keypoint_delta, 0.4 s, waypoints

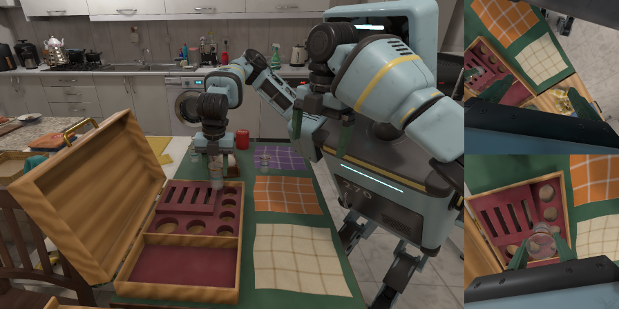R -56 415 686, 0 100 1, 100 0 -8, 47. L 189 249 531, 0 100 0, 59 0 -81, 110. Base. Camera 1386, -1 46 89, 100 1 0

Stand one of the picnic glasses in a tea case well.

R518503418505500499496500500 L500500500500500500500500500 B500501500
